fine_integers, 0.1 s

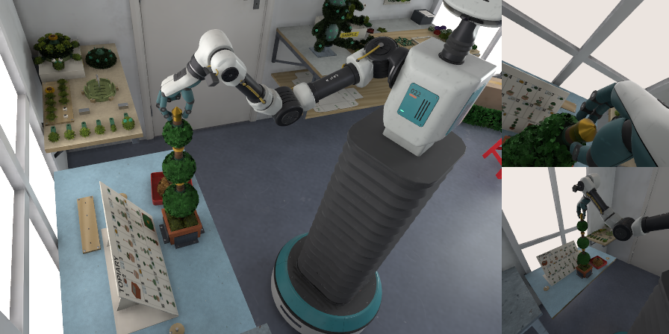R 589 -441 566, -1 -1 -100, 84 -55 0, 28, tips 15 25 124, 24 68 125, 6 68 125, -10 42 58, -22 41 53. Base. Camera 1036 241 1197, -53 -46 -71, -73 68 11
58940,-44126,56590,27616,14947,-137,2799,1451,2499,12434,2414,6804,12513,573,6793,12493,-1046,4221,5826,-2222,4081,5337,0,0,0

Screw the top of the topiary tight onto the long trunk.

58994,-44125,56620,22720,21775,-57,2833,1463,2483,12437,2408,6739,12516,570,6765,12489,-1046,4028,6347,-2123,3991,5715,3,-1,1
